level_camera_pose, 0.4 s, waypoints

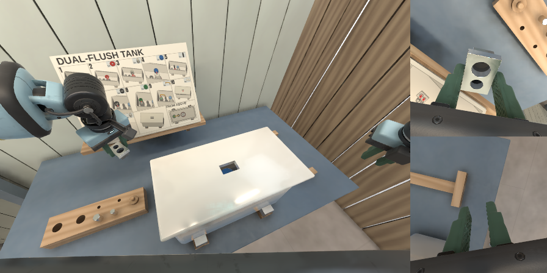R 469 332 228, 24 94 24, 73 -1 -69, 21. L -283 366 290, -17 98 11, -57 -1 -82, 37. Base. Head -1 47. Camera 616, 0 73 68, 100 0 0
R617583307524594524573499431021 L429592322483598511443499418037 B500500500 E500500

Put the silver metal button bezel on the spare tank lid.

L451580319481598506466499406027
